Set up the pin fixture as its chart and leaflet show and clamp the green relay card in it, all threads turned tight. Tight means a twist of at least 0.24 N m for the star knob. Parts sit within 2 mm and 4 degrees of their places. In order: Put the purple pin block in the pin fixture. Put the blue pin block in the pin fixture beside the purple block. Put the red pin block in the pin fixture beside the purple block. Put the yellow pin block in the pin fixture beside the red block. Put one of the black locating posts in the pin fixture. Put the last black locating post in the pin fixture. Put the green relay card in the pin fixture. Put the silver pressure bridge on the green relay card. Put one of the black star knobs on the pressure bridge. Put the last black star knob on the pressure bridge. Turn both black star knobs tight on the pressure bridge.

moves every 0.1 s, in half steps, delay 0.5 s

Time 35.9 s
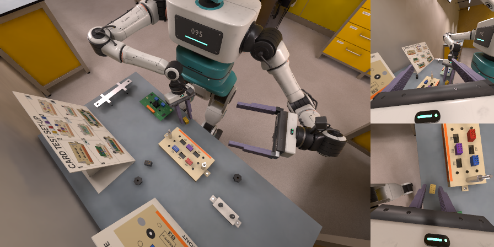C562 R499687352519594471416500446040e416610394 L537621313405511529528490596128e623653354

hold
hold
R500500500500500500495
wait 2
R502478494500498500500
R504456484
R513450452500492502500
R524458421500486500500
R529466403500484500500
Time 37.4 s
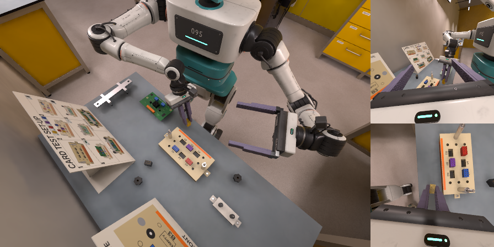C562 R503676339521594473420500440017e423605388 L537621313405511529528490596128e623653354

R514526446496492502500
R505532476
R500524492498500500500
hold
hold
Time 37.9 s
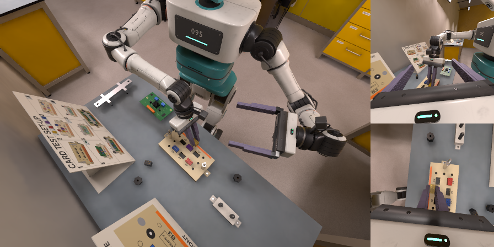C562 R511672312525594477430502429017e441607378 L537621313405511529528490596128e623653354

hold
R498508502
R496516502
R498518502
R500516500
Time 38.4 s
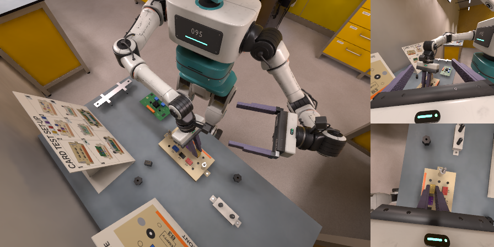C562 R512677306526594476432500427017e444609377 L537621313405511529528490596128e623653354

R500516500
R500518500
R500512500
hold
hold
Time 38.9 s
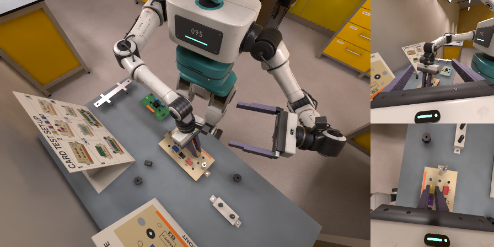C562 R512681307526594476432500427017e443611377 L537621313405511529528490596128e623653354

R500504500500500500510
hold
hold
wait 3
R500488500 L500508490498496496460
R498470502 L501524470496490486460
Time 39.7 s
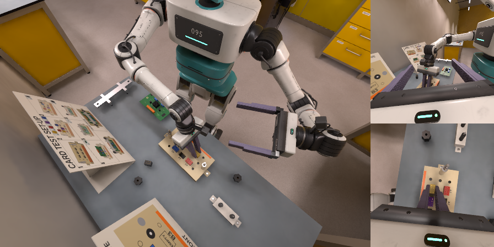C562 R512683307526594476432500427024e443612378 L537621313405511529528490596128e623653354

R486452512500502502500 L501538452495486478460
R465438531500506504500 L502546442493482474460
R444436548498508506500 L504550438493480472460
R432442560498508508500 L504550438495478472460
R426452568498510510500 L506550438497478472473
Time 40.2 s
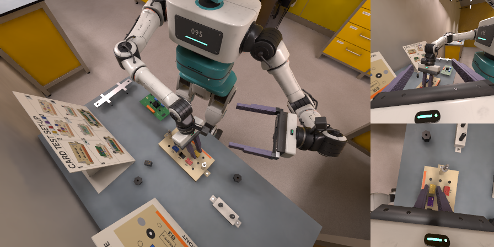C562 R512680307526594476432500427027e443611378 L537623310404516525524490597127e624652353

R422462570498510510500 L506550436497480470500
R418472573500510508500e432462558 L506548438497480470500
R416482575500512508500e434468564 L506548438499478470500
R416490577500512510500 L506550438501478470500
R414494575500512512500 L508548440501480470500
